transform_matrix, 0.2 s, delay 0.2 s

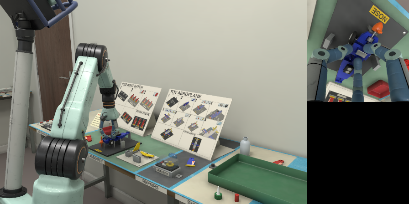R 406 345 67, 0 0 -100, -2 100 0, 25, tips 0 -20 146, 18 10 147, -18 10 147. Base. Camera -395 -713 518, 71 67 -21, 68 -73 -2
matrix: -1.000 -0.021 0.004 0.406 -0.021 1.000 0.001 0.345 -0.004 0.001 -1.000 0.067; gripper: 0.025; thumb: 0.000 -0.020 0.146; index: 0.018 0.010 0.147; middle: -0.018 0.010 0.147
base: 0.000 0.000 0.000

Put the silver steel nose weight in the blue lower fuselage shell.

matrix: -1.000 -0.021 0.004 0.407 -0.021 1.000 0.000 0.344 -0.004 0.000 -1.000 0.071; gripper: 0.024; thumb: 0.000 -0.019 0.146; index: 0.015 0.009 0.147; middle: -0.019 0.011 0.147
